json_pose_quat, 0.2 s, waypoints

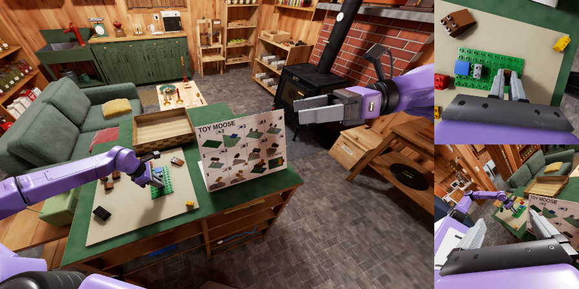R 490 -105 1313, -1 94 -33, 95 -10 -30, 94. L 456 349 906, 21 -31 -93, -83 -56 0, 15. Base. Camera 130 17 1522, 70 15 -70, 21 -98 0
{"right": {"position": [0.490, -0.105, 1.313], "rotation": [0.471, -0.660, -0.479, -0.336], "gripper": 0.094}, "left": {"position": [0.456, 0.349, 0.906], "rotation": [0.088, 0.868, -0.458, 0.167], "gripper": 0.015}, "base": [0.000, 0.000, 0.000]}

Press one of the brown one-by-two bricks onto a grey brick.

{"right": {"position": [0.490, -0.105, 1.314]}, "left": {"position": [0.456, 0.349, 0.898], "rotation": [0.088, 0.869, -0.458, 0.165], "gripper": 0.000}}
